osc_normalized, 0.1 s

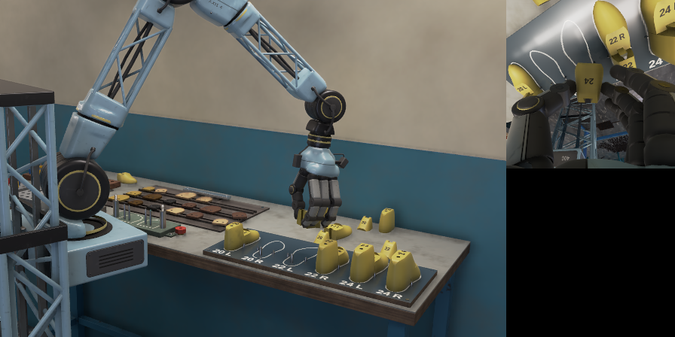R 572 -230 135, -13 3 -99, -20 -98 0, 36, tips 0 -34 177, 30 38 178, 0 25 179, -30 37 178. Base. Camera -521 -1236 594, 65 72 -23, 75 -66 3

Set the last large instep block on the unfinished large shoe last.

[0.065, -0.146, -0.002, -0.001, 0.001, 0.130, 0.73, 0.000, 0.000, 0.000, 0.000, 0.000, 0.000, 0.000, 0.000, 0.000, 0.000, 0.000, 0.000, 0.000, 0.000, 0.000]
